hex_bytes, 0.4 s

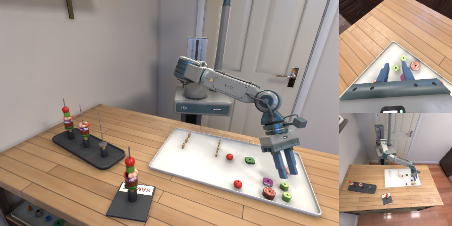R 371 403 457, 23 82 -52, -91 0 -41, 35. Camera 471, 1 42 91, 100 -3 0

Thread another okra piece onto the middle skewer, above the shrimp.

80580381080F7FA7E7AF0
